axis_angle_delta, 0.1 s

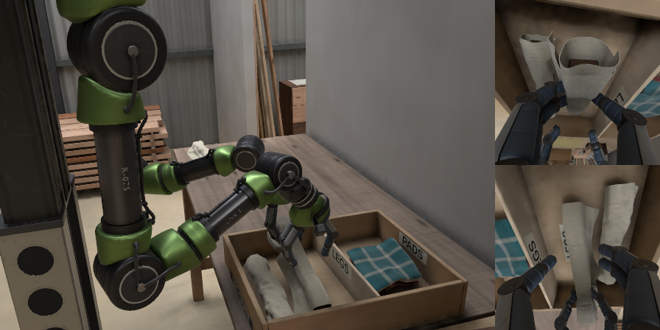R 436 -101 128, 2 10 -99, -100 0 -2, 63, tips 0 -41 146, 12 39 147, -12 39 147. L 430 13 111, 3 -31 -95, 100 3 2, 25, tips 0 25 145, 12 -19 148, -12 -14 146. Base. Camera 95 -943 685, 22 91 -35, 97 -25 -4

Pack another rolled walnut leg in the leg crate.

right position: 0.1 0.1 -1.0; rotation: -0.12 0.99 -0.10 0.5; gripper: 6.3; thumb: 0.0 0.0 0.0; index: 0.0 0.0 0.0; middle: 0.0 0.1 0.0
left position: 0.2 0.3 -1.8; rotation: -1.00 0.10 0.00 2.6; gripper: 1.0; thumb: 0.0 -1.4 -0.4; index: 0.0 1.5 -0.5; middle: 0.0 0.7 -0.3
base: 0.0 0.0 0.0
